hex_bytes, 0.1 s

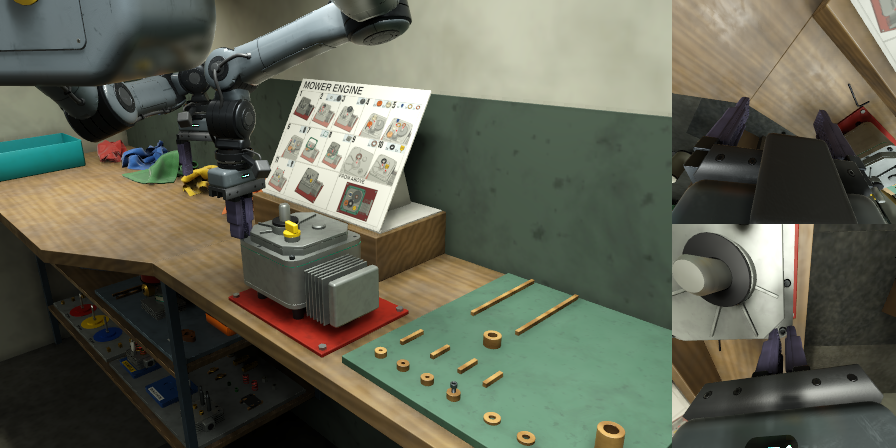R -191 376 1021, -1 100 -1, -64 -1 -77, 11. L -304 328 1286, 0 100 0, 94 0 -34, 94. Base. Camera 521, -1 34 94, 100 4 0

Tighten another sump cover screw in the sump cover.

800800800801800816DF1800800800800800800000800800800
